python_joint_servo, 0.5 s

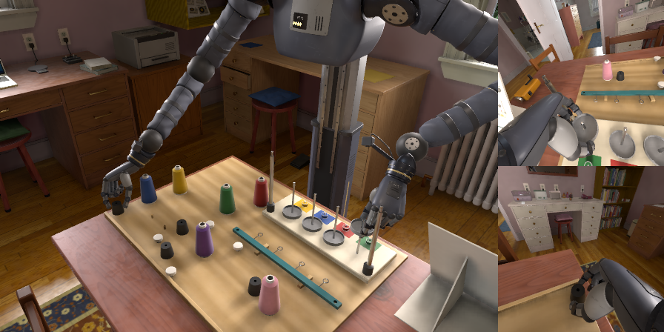R joints 19 31 -38 57 -4 -21 106, 605 -343 39, 41 38 -83, 69 -73 0, 21, tips 15 22 124, 15 71 126, 7 43 74, -10 40 66, -21 39 59. L joints -38 64 -21 120 -19 -35 111, 310 319 127, 14 -32 -94, -92 -39 0, 35, tips 16 -12 124, 15 -79 125, 6 -45 63, -10 -42 56, -22 -42 51. Torso joints 874. Base. Camera 1048 582 746, -65 -56 -52, -65 76 -1
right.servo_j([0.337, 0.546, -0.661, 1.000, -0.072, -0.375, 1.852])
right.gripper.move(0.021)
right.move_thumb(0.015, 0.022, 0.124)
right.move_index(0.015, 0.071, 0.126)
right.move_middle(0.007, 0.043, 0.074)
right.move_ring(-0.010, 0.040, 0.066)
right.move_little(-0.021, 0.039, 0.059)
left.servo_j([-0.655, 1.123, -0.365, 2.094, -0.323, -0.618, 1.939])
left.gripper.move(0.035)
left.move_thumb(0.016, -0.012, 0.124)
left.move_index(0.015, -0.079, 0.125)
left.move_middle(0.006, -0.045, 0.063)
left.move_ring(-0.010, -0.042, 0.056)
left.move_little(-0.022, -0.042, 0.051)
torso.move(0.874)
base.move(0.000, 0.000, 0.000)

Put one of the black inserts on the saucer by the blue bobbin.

right.servo_j([0.337, 0.543, -0.660, 0.996, -0.075, -0.374, 1.852])
right.gripper.move(0.001)
right.move_thumb(0.015, 0.029, 0.123)
right.move_index(0.016, 0.060, 0.124)
right.move_middle(0.007, 0.043, 0.073)
right.move_little(-0.021, 0.038, 0.060)
left.servo_j([-0.518, 0.910, -0.465, 1.815, -0.430, -0.473, 1.891])
left.gripper.move(0.020)
left.move_thumb(0.016, -0.026, 0.123)
left.move_index(0.016, -0.066, 0.124)
left.move_ring(-0.010, -0.043, 0.056)
left.move_little(-0.021, -0.042, 0.051)
